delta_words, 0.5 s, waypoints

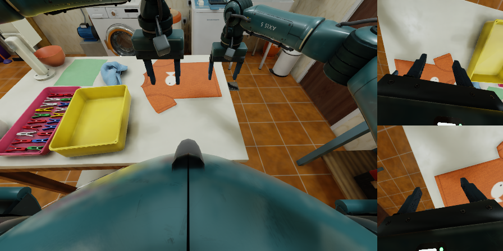R 136 350 487, -1 100 -1, -100 -1 -1, 90. L -67 256 342, 0 100 0, -100 0 0, 60. Base. Head 0 55. Camera 1355, 0 82 57, 100 0 0

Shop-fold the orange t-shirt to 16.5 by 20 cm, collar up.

R left 2 down 35 away 8 tipleft 1 close 53 L left 33 down 81 away 43 tipaway 0 close 23 B500500500 E500500
